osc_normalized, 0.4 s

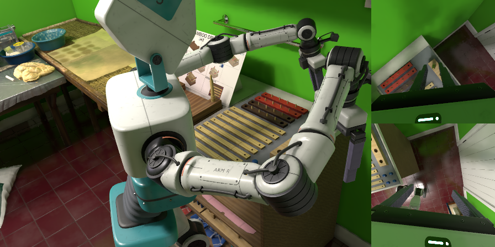R 439 -300 319, 0 0 -100, 0 -100 0, 128. L 692 160 209, 26 -3 -97, -11 -99 0, 37. Base. Camera 1 -882 923, 13 82 -56, 96 -24 -13

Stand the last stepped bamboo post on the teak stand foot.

[0.000, 0.000, 0.000, 0.000, 0.000, 0.000, -1.00, -0.006, 0.001, -0.059, 0.000, 0.000, 0.000, 0.47, 0.000, 0.000, 0.000]
